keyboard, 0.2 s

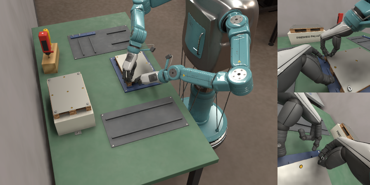R -45 967 1081, 0 100 0, -52 0 -85, 4, tips 15 37 124, 24 56 125, 7 57 125. L 26 961 1063, -22 74 63, 94 0 33, 44, tips 15 -7 125, 15 -87 126, 7 -44 74. Base. Camera 1016, 0 70 71, 100 0 0

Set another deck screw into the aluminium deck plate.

R> x1 L> x1
